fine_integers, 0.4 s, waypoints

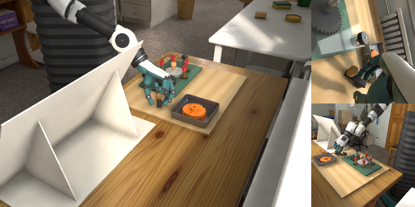R 342 -631 30, 1 -43 -90, 100 2 0, 29, tips 15 25 124, 24 69 125, 7 69 125, -10 40 66, -21 39 59. Base. Camera 305 -1421 550, 3 83 -56, 100 -3 1
34164,-63058,2982,19522,19976,-4395,2932,1481,2480,12367,2375,6896,12511,654,6928,12483,-990,4008,6584,-2144,3932,5933,0,0,0

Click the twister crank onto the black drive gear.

34166,-63060,2995,19499,19994,-4394,936,1483,3370,12485,2397,5701,12548,660,5708,12515,-997,4041,6568,-2079,3897,5947,10,-9,-1
